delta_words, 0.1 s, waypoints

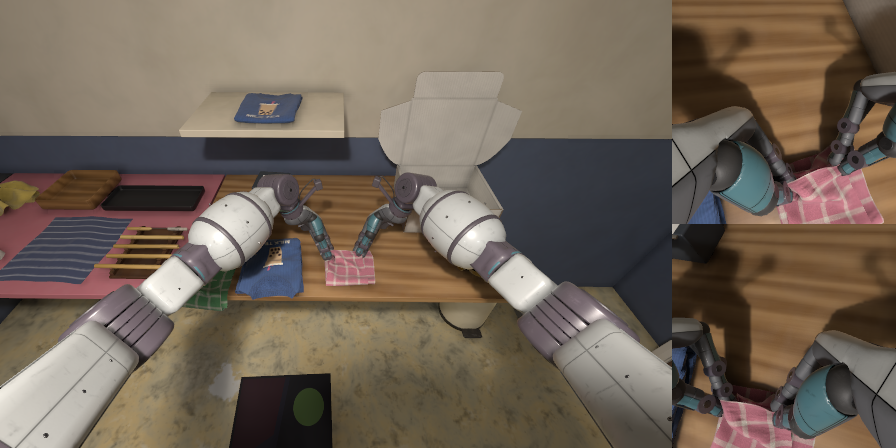R 73 686 620, -52 66 -55, -3 63 78, 0, tips 21 49 154, 30 62 155, 5 61 154. L -23 687 609, 48 68 -55, -2 -62 -79, 0, tips 18 -50 153, 30 -61 154, 6 -61 153. Base. Head 0 43. Camera 1503, 0 68 73, 100 0 0

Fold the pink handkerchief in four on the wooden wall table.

R away 4 tipaway 1t502517494i499489496m501496498 L up 1 away 5 tipaway 0t505484495i499510497m500502499 B500499500 E499500
